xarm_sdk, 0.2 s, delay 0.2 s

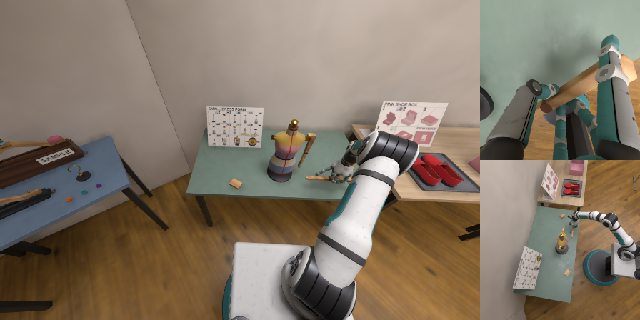R 589 -348 99, -1 0 -100, -100 0 1, 17, tips 0 -17 146, 97 -32 142, 8 15 145, -9 14 145, -91 -30 145. Base. Camera 19 189 897, 66 3 -75, 5 -100 0
arm.set_servo_cartesian([588.8, -347.6, 98.6, 179.7, 0.1, -89.7])
arm.set_gripper_position(92)
arm.move_thumb(0.0, -16.7, 146.0)
arm.move_index(96.7, -31.6, 142.1)
arm.move_middle(8.0, 14.6, 145.2)
arm.move_ring(-8.5, 14.0, 144.9)
arm.move_little(-91.1, -29.9, 144.7)
base.move(0.0, 0.0, 0.0)

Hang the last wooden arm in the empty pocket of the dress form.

arm.set_servo_cartesian([588.6, -347.2, 99.0, 179.6, 0.2, -89.7])
arm.set_gripper_position(14)
arm.move_thumb(0.0, 13.6, 123.5)
arm.move_index(99.2, -32.4, 140.3)
arm.move_middle(8.1, -10.5, 131.2)
arm.move_ring(-6.5, -12.1, 129.9)
arm.move_little(-91.5, -29.7, 144.5)
base.move(-59.1, 32.2, -0.1)
